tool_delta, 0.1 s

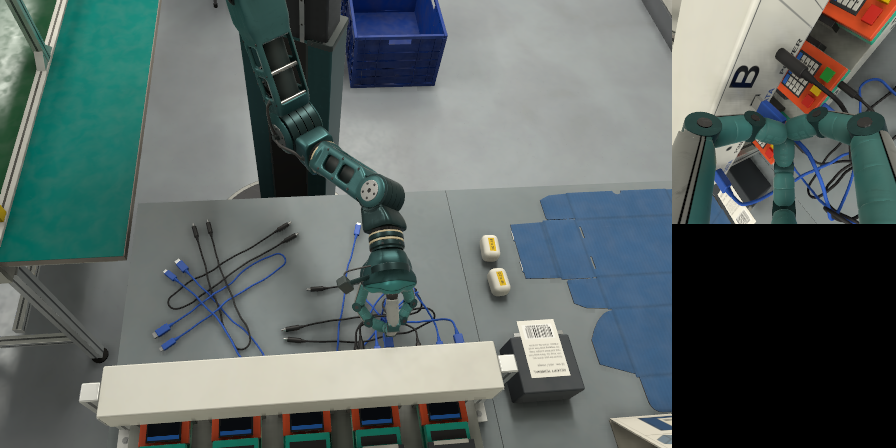R 129 913 340, 5 78 -63, -7 63 78, 1, tips 0 -6 134, 9 5 137, -9 5 137. Base. Camera 1086, 4 85 52, 100 -4 0

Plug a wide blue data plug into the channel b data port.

R498500504500500500499t500504497i489494492m511494492 B500500500
